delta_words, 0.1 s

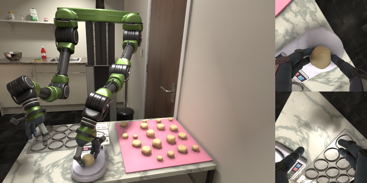R -412 451 644, 0 100 0, -84 0 54, 78, tips 0 -48 145, 12 47 147, -12 47 147. L -184 494 582, 0 100 1, -46 1 -89, 44, tips 0 31 146, 12 -29 147, -12 -31 147. Base. Camera 563, 1 32 95, 100 -4 0

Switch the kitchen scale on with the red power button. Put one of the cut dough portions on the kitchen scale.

R right 19 near 6 open 10t500495500i500505500m500505500 L right 4 up 26 away 4 tipaway 0 open 41t500522500i500478500m500480500 B500500500
